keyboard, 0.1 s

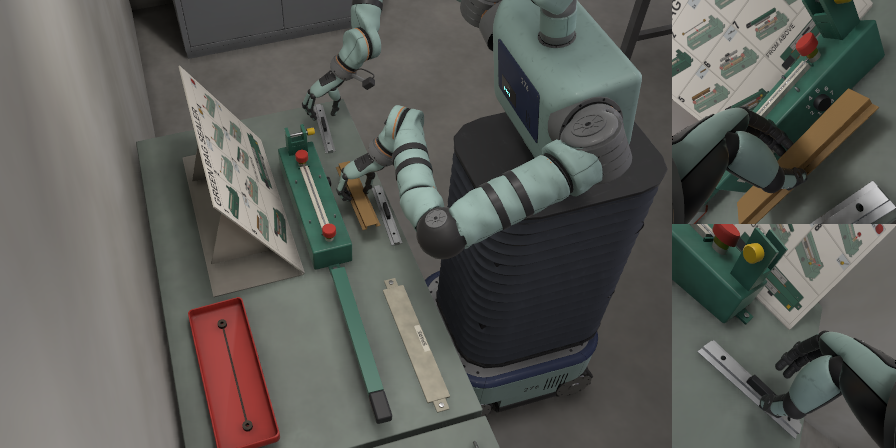R -60 1193 1354, 0 100 0, -98 0 -19, 33, tips 13 16 105, 18 62 106, 3 62 105. L 15 1190 1093, 0 100 1, 96 0 27, 26, tips 13 -20 105, 17 -58 105, 3 -59 106. Base. Camera 1245, -2 76 64, 100 3 0

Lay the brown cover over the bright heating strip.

L> a14 r10 s4 x15
